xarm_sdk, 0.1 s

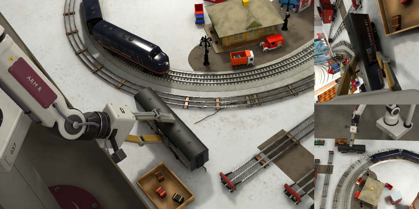R 593 -5 80, 63 45 -63, -49 -40 -78, 63. Camera 795 -628 983, -19 60 -77, 98 17 -11
arm.set_servo_cartesian([592.8, -5.4, 79.9, -129.0, -1.8, -53.1])
arm.set_gripper_position(371)

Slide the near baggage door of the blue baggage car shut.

arm.set_servo_cartesian([590.7, -4.9, 79.4, -131.1, 7.4, -53.5])
arm.set_gripper_position(368)
